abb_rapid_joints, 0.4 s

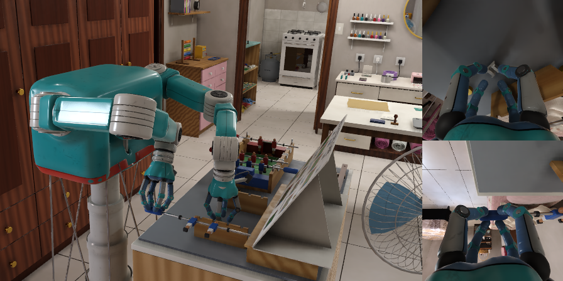R joints 97 38 -98 127 -89 96 -31, 308 -196 96, 7 -50 -86, 73 -57 39, 21, tips 0 -19 121, 20 0 123, 0 16 123, -15 0 122. L joints 88 2 -79 55 -93 82 78, 466 -78 47, 0 1 -100, 99 15 0, 30, tips 0 22 123, 21 0 123, 0 -21 123, -22 0 123. Torso joints 488. Base. Camera 852 -1131 675, -36 87 -33, 92 39 4
T_ROB_R: MoveAbsJ [97.1,38.2,-97.5,127.4,-88.7,95.9,-31.0], vmax, fine, tool0;
T_ROB_R: g_MoveTo 21.4;
T_ROB_R: Set_thumb [0.0,-18.9,121.0];
T_ROB_R: Set_index [19.9,0.0,123.3];
T_ROB_R: Set_middle [0.0,15.9,123.0];
T_ROB_R: Set_ring [-15.1,0.0,122.4];
T_ROB_L: MoveAbsJ [87.8,2.4,-79.1,55.0,-92.9,82.3,78.0], vmax, fine, tool0;
T_ROB_L: g_MoveTo 29.7;
T_ROB_L: Set_thumb [0.0,21.8,123.2];
T_ROB_L: Set_index [21.1,0.0,123.0];
T_ROB_L: Set_middle [0.0,-21.4,123.2];
T_ROB_L: Set_ring [-21.8,0.0,123.1];
Set_torso [488.5];
Set_base [0.0,0.0,0.0];

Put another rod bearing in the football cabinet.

T_ROB_R: MoveAbsJ [97.1,38.1,-97.6,127.5,-88.8,95.9,-30.9], vmax, fine, tool0;
T_ROB_R: g_MoveTo 6.6;
T_ROB_R: Set_thumb [0.0,2.2,108.9];
T_ROB_R: Set_index [-18.1,1.0,94.3];
T_ROB_R: Set_middle [0.0,-20.1,93.0];
T_ROB_R: Set_ring [17.9,0.0,95.4];
T_ROB_L: MoveAbsJ [87.3,2.0,-79.5,54.5,-93.2,81.7,78.9], vmax, fine, tool0;
T_ROB_L: g_MoveTo 30.2;
T_ROB_L: Set_thumb [0.0,21.5,123.5];
T_ROB_L: Set_index [21.4,0.0,123.1];
T_ROB_L: Set_middle [0.0,-21.7,123.3];
T_ROB_L: Set_ring [-22.2,0.0,123.5];
Set_base [0.1,0.0,0.0];
